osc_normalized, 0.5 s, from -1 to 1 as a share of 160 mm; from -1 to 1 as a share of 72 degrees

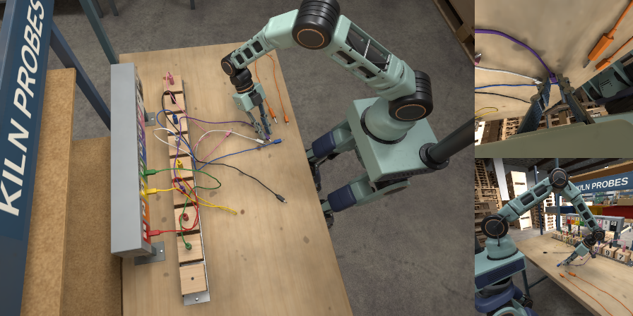R 378 -119 28, -34 55 -77, -85 -53 0, 20. Base. Camera 614 405 1008, -11 -40 -91, -98 17 4

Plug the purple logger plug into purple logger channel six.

[-0.001, 0.007, -0.030, 0.000, 0.000, 0.000, 0.85, 0.000, 0.000, 0.000]
